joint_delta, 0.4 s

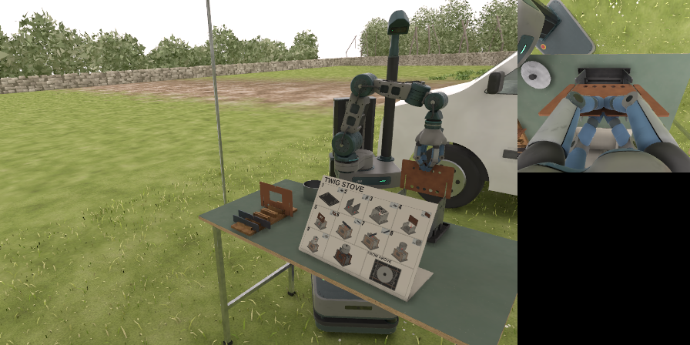R joints 30 -90 7 102 6 72 48, 391 209 1034, 2 -3 -100, 99 10 2, 3, tips 0 -11 156, 11 0 156, 0 11 156, -10 0 157. Torso joints 586. Base. Camera 1747 -310 1479, -94 -12 -32, -11 99 -5

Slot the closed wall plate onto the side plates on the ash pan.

R513491530550483419515497t500521487i468497475m500469476r533497475 B500500500
